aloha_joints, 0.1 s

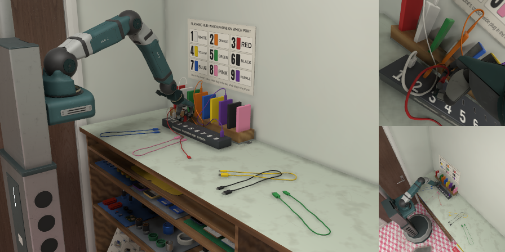R joints -11 64 87 -12 12, 699 147 49, 5 14 -99, 100 2 5, 4, tips 19 33 106, 19 59 108, 6 45 63. Torso joints 741. Base. Camera -549 -1573 732, 56 76 -32, 80 -60 -1
[-0.192, 1.124, 1.511, -0.205, 0.212, 0.05, 0.019, 0.033, 0.106, 0.019, 0.059, 0.108, 0.006, 0.045, 0.063, 0.741, 0.000, 0.000, 0.000]

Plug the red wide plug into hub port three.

[-0.190, 1.140, 1.502, -0.208, 0.211, 0.00, 0.020, 0.051, 0.097, 0.021, 0.043, 0.099, 0.006, 0.045, 0.063, 0.741, 0.000, 0.000, 0.000]
